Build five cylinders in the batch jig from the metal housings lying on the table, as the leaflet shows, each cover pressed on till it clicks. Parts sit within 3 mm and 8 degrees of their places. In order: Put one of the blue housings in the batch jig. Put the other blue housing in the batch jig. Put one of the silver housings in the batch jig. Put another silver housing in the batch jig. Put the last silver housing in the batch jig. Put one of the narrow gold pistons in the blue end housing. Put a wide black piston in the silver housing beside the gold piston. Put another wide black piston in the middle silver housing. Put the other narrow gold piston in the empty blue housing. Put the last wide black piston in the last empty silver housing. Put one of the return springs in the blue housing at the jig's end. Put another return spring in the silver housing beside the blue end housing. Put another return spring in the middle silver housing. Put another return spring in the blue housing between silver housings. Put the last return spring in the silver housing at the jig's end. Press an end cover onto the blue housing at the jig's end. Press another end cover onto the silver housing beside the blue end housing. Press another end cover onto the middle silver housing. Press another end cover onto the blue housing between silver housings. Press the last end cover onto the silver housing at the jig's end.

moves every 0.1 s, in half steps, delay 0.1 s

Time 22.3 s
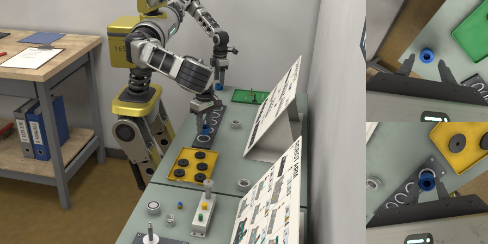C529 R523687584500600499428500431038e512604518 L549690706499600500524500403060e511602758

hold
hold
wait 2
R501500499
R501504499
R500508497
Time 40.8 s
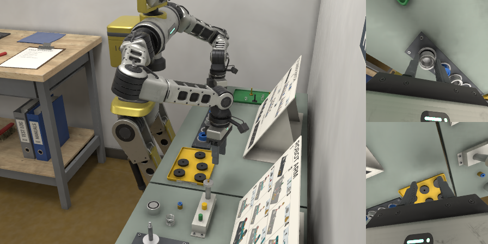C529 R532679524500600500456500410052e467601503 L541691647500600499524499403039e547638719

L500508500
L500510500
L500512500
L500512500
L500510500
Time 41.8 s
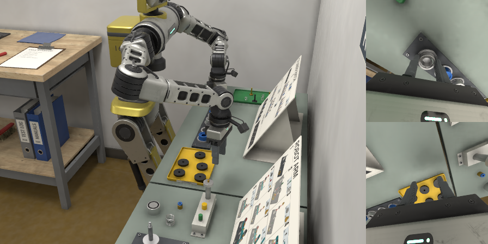C529 R532679524500600500455500410052e467601503 L541694647500600499524499403039e546640719

R541504481494524495500
R551504476493532493500 L500496500
R555506474493536493500 L500478500
R555506474491536492500 L504460504500500500474
R555504474491534492500e550492510 L527452524
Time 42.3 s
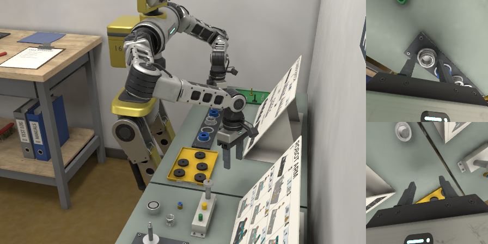C529 R545681518504600493433498426060e476600504 L541691647500600499524499403051e547639719

R554504473491534492500e552492511 L549456544
R557504473491536492500 L567474560
R555506474491536492500 L577492567
R554506473491536492500 L579500571
R554504473491534492500 L579500571
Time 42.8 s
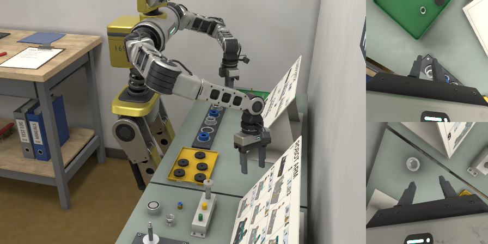C529 R560682511507598482412498453060e490599507 L557684661500600499524499403026e544629731

R547506478493532493500 L577500569
R537510482493530493500 L577500569503500500500
R525526487496518496500 L579500571e492476517
R515538492 L576500565
R505528497 L557506551
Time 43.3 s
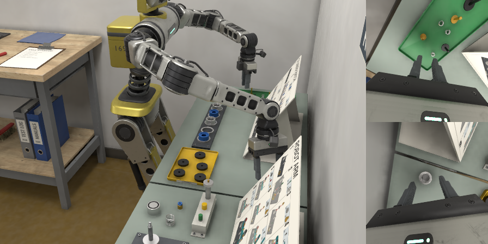C529 R570687506506597475403500476060e501602511 L579684680499600500524500403026e539622739

L536510532
R500500500 L517508518
L504504504
hold
hold
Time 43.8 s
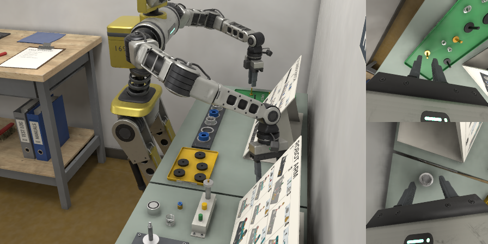C529 R570689506507597475403500475060e503604512 L586685686500600500524500403026e539621740

L500500500
hold
R501506499
R505516497
R507524495
R504524496
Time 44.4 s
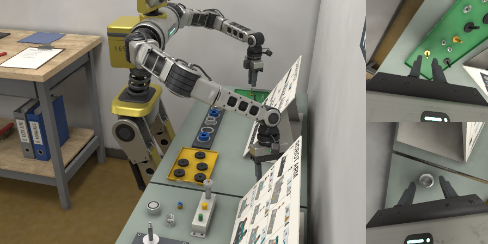C529 R571691505507597475403500475060e503604513 L586685686500600500524500403026e539621740

R501520496e509504505
R500516497
R501510499
hold
hold
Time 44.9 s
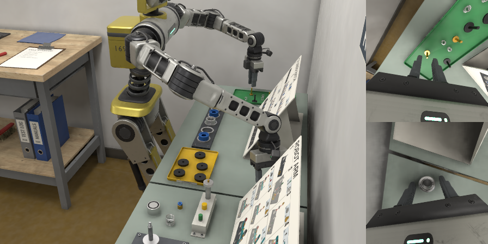C529 R571696504507597475403500475060e505606514 L586685686500600500524500403026e539621740

R500500500500502500460
R500500500500502500460
R500500500500500500460
R500500500499500501490
R500496500500500500490
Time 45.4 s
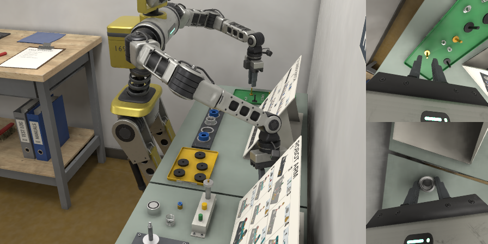C529 R571696504506597475403500476039e505606514 L586685686500600500524500403026e539621740

R500478500500500500490
R497454503
R491434519
R484426536500498500500
R473450557500490500500
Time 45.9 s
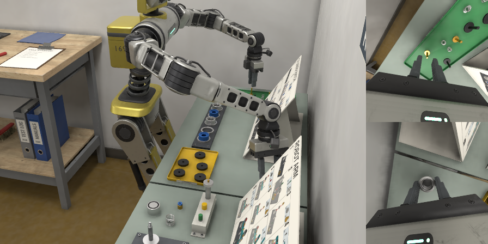C529 R570685507507597475403500476039e503602512 L586685686500600500524500403026e539621740

R466480574500482500500
R461496586500480500500
R457500593501482501500e496490499
R456500594501482501500
R456500594500482500500
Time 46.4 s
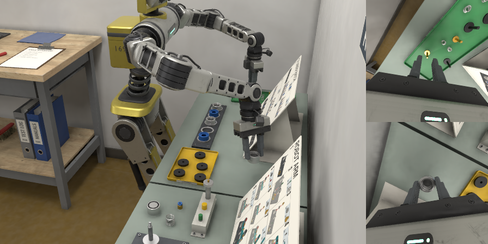C529 R560680529511597476408500461039e497597510 L586685686500600500524500403026e539621740

R454502596500482500500
R454502596500482503500
R457500596501482501500
R456500597500482500500e544500526
R454500596500482500500e553498534
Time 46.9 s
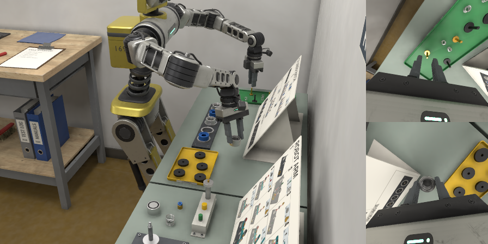C529 R548680556515596478416500445039e502597512 L586685686500600500524500403026e539621740

R456500594500482500500
R456500594501484501500
R454502596501482501500
R456500597500482500500
R457502593500482500500
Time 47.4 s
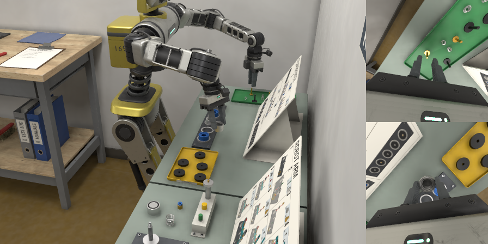C529 R536680582518596481427500432039e519599524 L586685686500600500524500403026e539621740

R462516581501484501500
R470532564501488501500
R482542538500494500500e527532548
R494544513
R499528501
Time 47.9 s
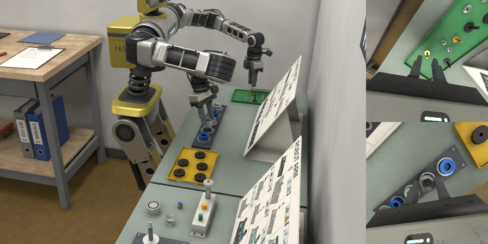C529 R528687599520596482434500425039e532607543 L586685686500600500524500403026e539621740

R500510500
hold
hold
hold
R501504499
R501508499
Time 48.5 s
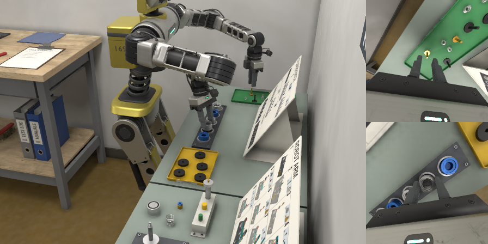C529 R528690599520597483434500425039e532610543 L586685686500600500524500403026e539621740

R500512500
R500512500
R500510500
R500510500
R500508500
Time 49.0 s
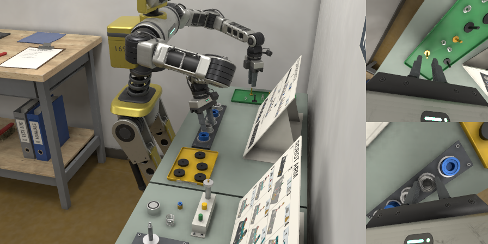C529 R528693599520596483434500425039e532611544 L586685686500600500524500403026e539621740

hold
hold
L500512500
L500522500
L500524500
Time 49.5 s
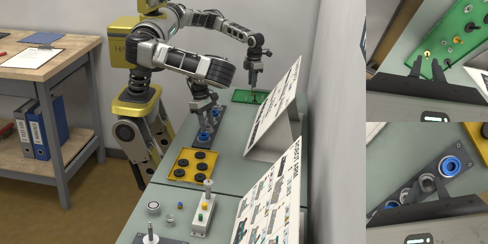C529 R528694599520596483434500425039e532612544 L586687686500600500524500403026e539621740

L501520499
L500516500
L500512500
hold
hold
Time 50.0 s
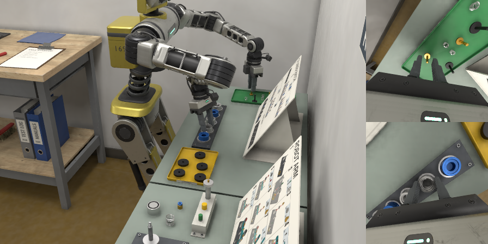C529 R528694599520596483434500425039e532612544 L586691686500600500524500403026e539623739

R500500500500500500513 L500500500500500500474
hold
hold
hold
hold
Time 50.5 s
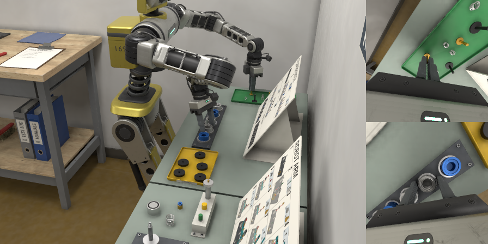C529 R528694599520596483434500425052e532612544 L586692686500600500524500403005e539623739

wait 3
R500498500 L500496500
R500482500 L500478500
R498462496 L498458496
R500450476501498501500 L490438481
R503450452502494504500 L478432462
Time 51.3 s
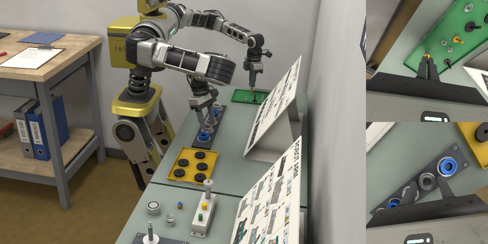C529 R528688598520597483434500424052e532609543 L585685685500600500524500403005e539622740

R506468427505492507500 L463454437
R506486412506490508500 L450484421e528504472
R506494403506490508500 L447498412e533514460
R506496403505490510500e390486413 L448498411e534522453
R506496403503490508500e383500424 L446500411e535526446
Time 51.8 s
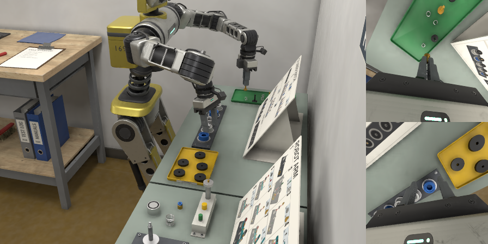C529 R529682576514598489441500419052e513598520 L574677666500600501524501403005e545622734

R506496403505490507500e381510441 L446500411
R506496403505490507500e384516455 L447500412
R506494403503490508500e401506470 L447500412
R505494402505490510500e414502482 L448500411
R506496403505490510500 L447502412
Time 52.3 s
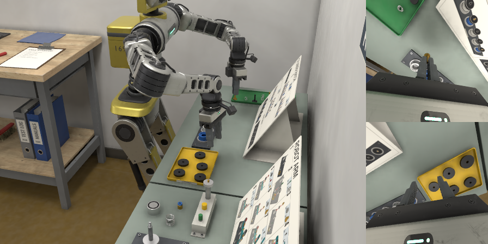C529 R531680549508600495448500414052e482600505 L559677642500600501524501403005e554629716

R506496403503490508500 L447500412
R506494409503490508500 L446500411
R504496426503492505500 L446500411e513500404
R503498449502494504500 L448500411e512484403
R501498474 L448500411e502492402
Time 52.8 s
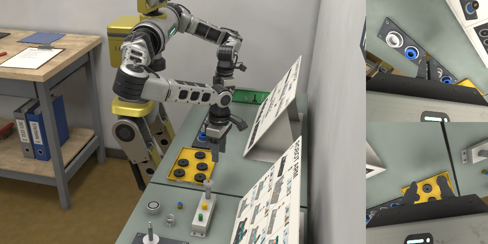C529 R532679526501600500456500410052e468601503 L544677617500600501524501403005e559633690

R501500493 L447500412e488504403
L447498412e479504403
R500500500500500500500 L447500412e474502407
L449502414e468500410
L452506419
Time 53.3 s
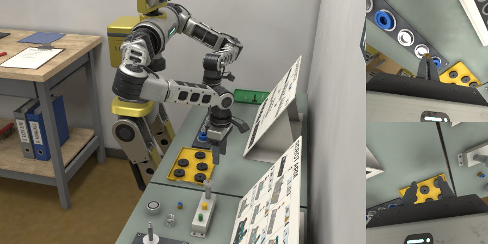C529 R532679524500600500456500410052e467601503 L529677593500600501524501403005e555633662

L467522447
L486534477
L497526495
hold
hold
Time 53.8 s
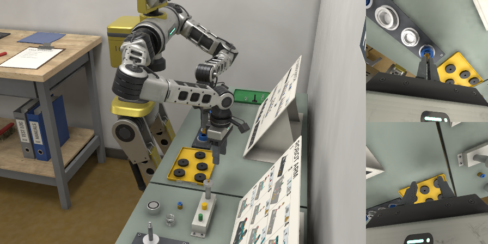C529 R532679524500600500456500410052e467601503 L523683584500600501524501403005e549634650

hold
L500502500
L500506497
L500510497
L500510500
L500510500
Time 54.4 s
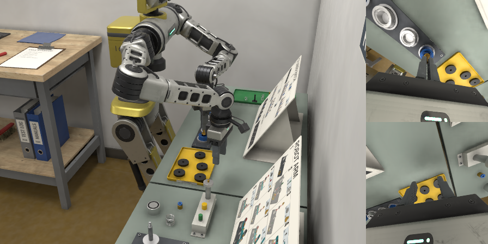C529 R532679524500600500456500410052e467601503 L523684583500600500524500403005e548635650

L500512500
L500512500
L500512500
L500512500
L500512500
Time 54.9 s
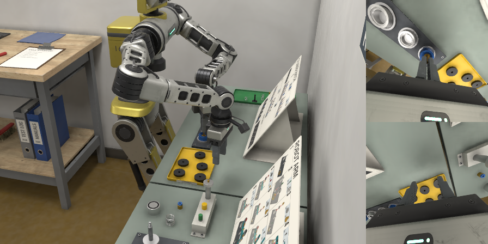C529 R532679524500600500456500410052e467601503 L523687583500600501524501403005e548636651

L500510500
L500510500
L500508500
L500504500
hold
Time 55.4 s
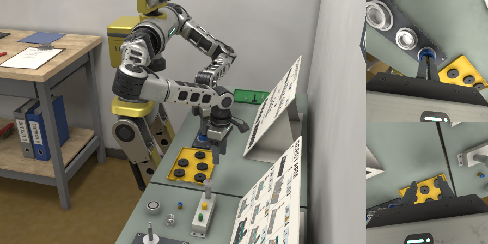C529 R532679524500600500456500410052e467601503 L523690583500600500524500403005e547637651

hold
L500502500500500500513
hold
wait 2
L501492501
L503474503
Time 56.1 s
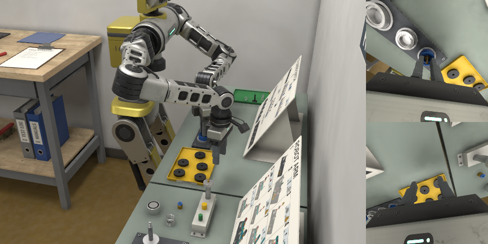C529 R532679524500600500456500410052e467601503 L523690583500600500524500403018e547638651

L512464516500500500508
L534472546
L552488571e541488574
L560496580
L561500582
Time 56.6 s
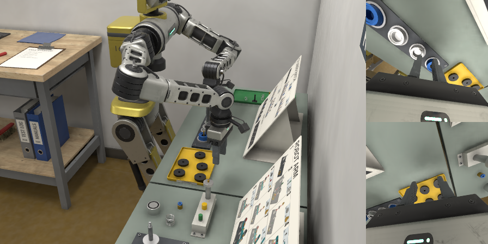C529 R532679524500600500456500410052e467601503 L531684595500600500524500403026e553635660

L561500582
L561500582
L561500582
L561500582
L561500582
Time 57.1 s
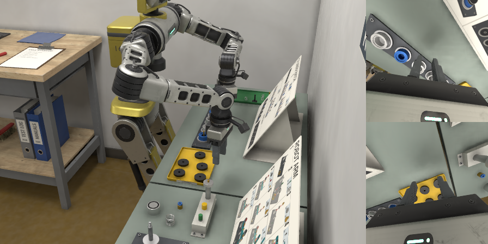C529 R532679524500600500456500410052e467601503 L548684617500600500524500403026e559633686

L561500582e496476585
L561500582
L561500582
L561500582
L561500582
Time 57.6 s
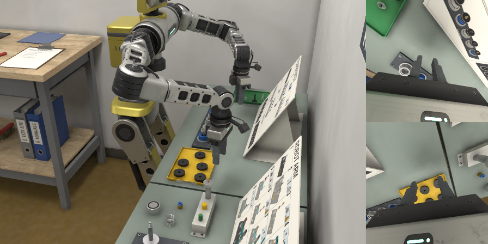C529 R532679524500600500456500410052e467601503 L565683639500600500524500403026e557628709

L561502582499500499500
L561500582
L558500582e479476548
L554502572
L540508552
